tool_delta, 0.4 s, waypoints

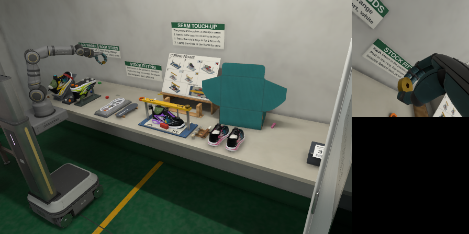R -613 590 2036, 29 93 24, 71 -37 60, 24, tips 11 19 104, 18 55 105, 4 55 105. Base. Camera 922, -3 48 87, 100 7 0

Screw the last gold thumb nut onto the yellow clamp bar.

R499500499500500500485t501514497i499491497m500496499 B464396498
